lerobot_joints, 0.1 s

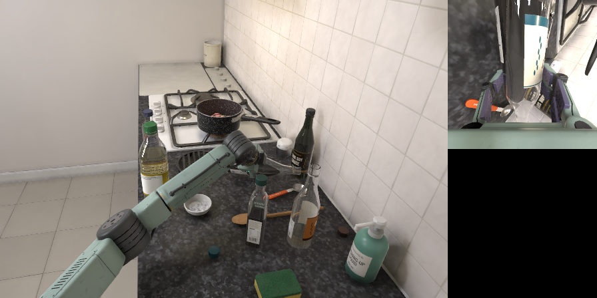R joints -62 85 56 50 -40 -71 51, 853 576 976, 48 54 -69, 32 62 71, 66. Torso joints 615. Base. Camera 503 -248 1581, 23 82 -52, 97 -25 3
{"j1.pos": -61.5, "j2.pos": 85.4, "j3.pos": 55.6, "j4.pos": 49.6, "j5.pos": -40.3, "j6.pos": -71.3, "j7.pos": 51.3, "grip.pos": 55, "t1.pos": 615.5, "forward.pos": 0.0, "left.pos": 0.0, "turn_left.pos": 0.0}

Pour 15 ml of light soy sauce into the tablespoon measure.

{"j1.pos": -61.3, "j2.pos": 85.7, "j3.pos": 55.8, "j4.pos": 49.4, "j5.pos": -40.1, "j6.pos": -71.7, "j7.pos": 51.6, "grip.pos": 47, "t1.pos": 615.7, "forward.pos": 0.0, "left.pos": -0.1, "turn_left.pos": 0.0}
